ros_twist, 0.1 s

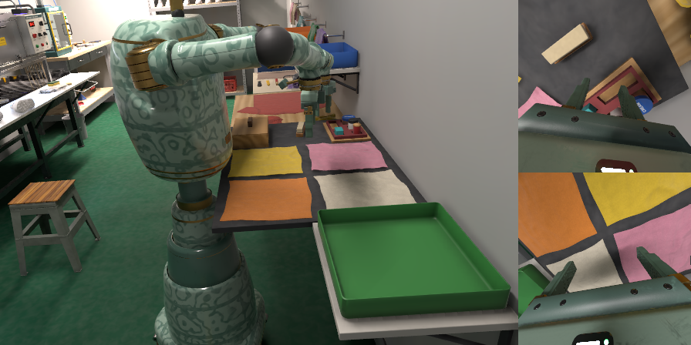R 411 19 170, 0 0 -100, 0 100 0, 110. L 427 468 84, 1 0 -100, 69 72 0, 52. Base. Camera 503 -1197 583, -19 89 -42, 98 18 -7

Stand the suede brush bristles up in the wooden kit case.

right_twist: {linear: {x: 0.000, y: 0.000, z: 0.000}, angular: {x: 0.00, y: 0.00, z: 0.00}}
right_gripper: {position: 0.110}
left_twist: {linear: {x: -0.075, y: -0.031, z: -0.007}, angular: {x: -0.04, y: 0.00, z: -0.69}}
left_gripper: {position: 0.052}
cmd_vel: {linear: {x: 0.000, y: 0.000}, angular: {z: 0.00}}
